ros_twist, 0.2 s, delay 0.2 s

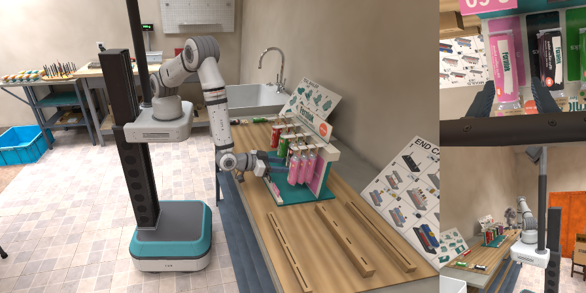R 555 -377 966, 96 15 -22, -15 99 3, 51. Base. Camera 316 -1125 1491, 0 86 -51, 100 -1 -1

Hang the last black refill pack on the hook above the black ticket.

twist: {linear: {x: -0.074, y: 0.202, z: -0.019}, angular: {x: 0.10, y: 0.69, z: -0.19}}
gripper: {position: 0.051}
cmd_vel: {linear: {x: 0.000, y: 0.000}, angular: {z: 0.00}}
